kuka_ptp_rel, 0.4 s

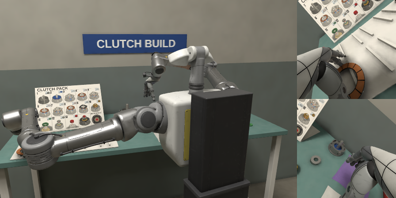R joints 101 42 -65 103 -108 94 -100, 562 16 213, 0 0 -100, 100 0 0, 104, tips 9 -10 133, 25 112 135, 7 113 135, -11 113 131. L joints -17 80 23 93 92 -60 -16, 476 717 22, 2 0 -100, -99 14 -2, 104, tips 9 7 132, 27 -136 123, 8 -110 137, -15 -139 120. Torso joints 646. Base. Camera -757 542 564, 90 -36 -25, -37 -93 0

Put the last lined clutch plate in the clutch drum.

L: PTP_REL {A1 -0.20, A2 0.15, A3 0.39, A4 0.23, A5 0.06, A6 -0.19, A7 0.24}
L: GRIP(98.5)
L: SET_thumb({thumb_x 0.3, thumb_y -1.3, thumb_z -0.5})
L: SET_middle({middle_x -0.3, middle_y 1.0, middle_z 0.2})
